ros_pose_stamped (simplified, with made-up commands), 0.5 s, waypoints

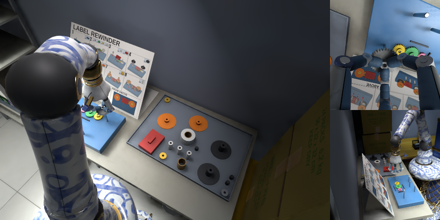R 448 83 120, 0 0 -100, 52 85 0, 10, tips 0 -14 132, 11 6 132, -11 6 132. Camera -12 -192 756, 61 5 -79, 12 -99 4
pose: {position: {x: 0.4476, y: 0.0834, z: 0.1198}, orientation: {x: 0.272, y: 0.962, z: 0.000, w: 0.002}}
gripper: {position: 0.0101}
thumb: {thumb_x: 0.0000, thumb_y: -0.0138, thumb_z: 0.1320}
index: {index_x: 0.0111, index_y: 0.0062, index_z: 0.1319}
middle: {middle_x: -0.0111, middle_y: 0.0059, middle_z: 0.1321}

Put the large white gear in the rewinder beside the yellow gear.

pose: {position: {x: 0.4476, y: 0.0836, z: 0.0852}, orientation: {x: 0.272, y: 0.962, z: 0.000, w: 0.002}}
gripper: {position: 0.0000}
thumb: {thumb_x: 0.0000, thumb_y: -0.0055, thumb_z: 0.1268}
index: {index_x: 0.0002, index_y: -0.0015, index_z: 0.1230}
middle: {middle_x: -0.0009, middle_y: -0.0017, middle_z: 0.1240}
